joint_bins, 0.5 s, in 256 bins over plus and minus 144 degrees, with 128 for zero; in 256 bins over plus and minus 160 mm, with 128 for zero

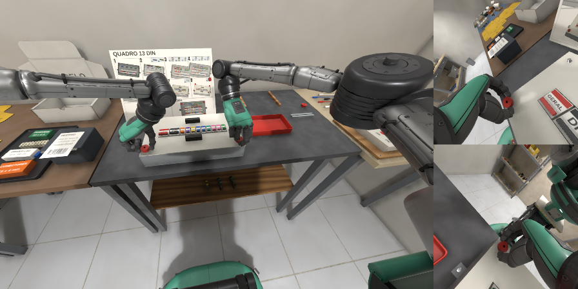R joints 105 22 -106 65 118 -114 -153, 498 -157 80, 1 -1 -100, -96 -29 0, 23, tips 15 27 125, 24 65 126, 6 65 125, -10 41 66, -22 39 59. L joints 115 27 -114 96 86 -106 151, 498 163 79, -1 0 -100, -5 -100 0, 23, tips 15 -26 125, 24 -65 125, 6 -65 126, -10 -40 66, -21 -39 59. Torso joints 235. Base. Head -9 38. Camera 143 -14 427, 69 -12 -72, -15 -99 2

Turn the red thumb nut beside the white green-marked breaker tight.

128 128 128 128 129 128 131 14 129 137 126 127 122 126 128 122 126 128 128 125 128 129 125 129 129 127 130 127 129 126 16 129 120 126 127 129 128 128 130 127 128 128 123 129 127 125 128 128 128 128 128 128
